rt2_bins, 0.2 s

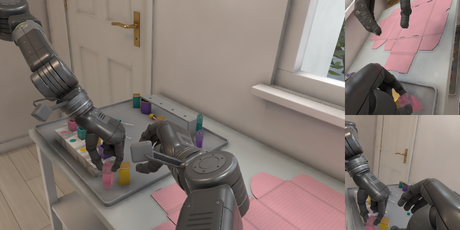R 431 -185 158, -9 71 -70, 66 57 50, 36, tips 15 21 124, 21 72 125, 4 72 125, -12 73 122, -28 75 109. L 415 -70 71, 0 0 -100, -68 74 0, 6, tips 15 -32 124, 15 -62 125, 7 -44 65, -10 -41 58, -21 -41 52. Base. Camera 149 -551 472, 62 65 -44, 74 -68 5

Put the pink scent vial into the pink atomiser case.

0 128 128 128 128 128 128 158 128 128 128 128 128 128 128 128 128 128 128 128 128 128 128 131 145 151 128 128 115 255 128 128 128 128 128 128 128 128 127 128 128 128 128 128 127 128 128 128
